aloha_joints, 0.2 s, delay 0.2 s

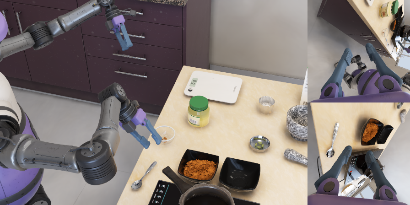R joints 112 53 -109 119 -114 95 19, 500 -324 148, 42 -43 -80, 57 -56 60, 38. L joints 72 29 -39 52 -89 95 25, 656 235 155, 8 -68 -73, 9 -72 69, 38. Torso joints 143. Camera 25 -1398 1326, 31 69 -65, 90 -44 -4
[1.263, 0.502, -0.675, 0.914, -1.553, 1.656, 0.444, 0.38, 1.949, 0.917, -1.902, 2.079, -1.994, 1.660, 0.336, 0.38, 0.143]

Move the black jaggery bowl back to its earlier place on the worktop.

done
